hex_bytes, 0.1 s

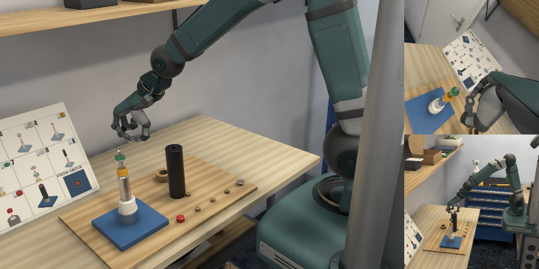R -192 411 856, 0 100 1, -90 0 43, 9, tips 18 29 107, 18 63 108, 6 44 65. Base. Camera 665, -2 43 90, 100 5 0

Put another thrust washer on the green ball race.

86083D80F7FA8087DCFFF800800800800800800800800800800800800
